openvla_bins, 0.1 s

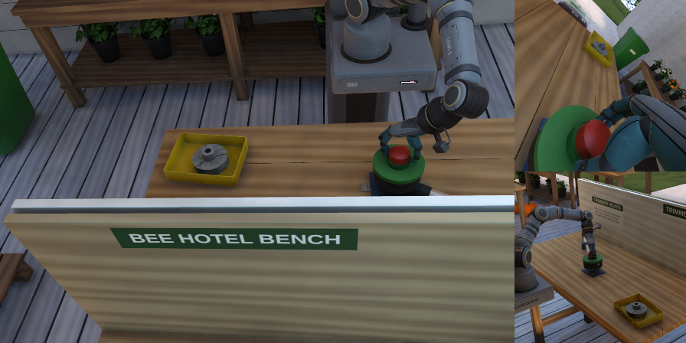R 326 -39 1055, 14 66 74, -83 -33 45, 54, tips 12 6 104, 18 72 105, 3 72 105. Base. Camera 918, -13 -66 -74

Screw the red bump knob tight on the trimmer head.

128 128 128 123 100 97 171 128 128 128 128 128 128 128 128 128 128 128 128
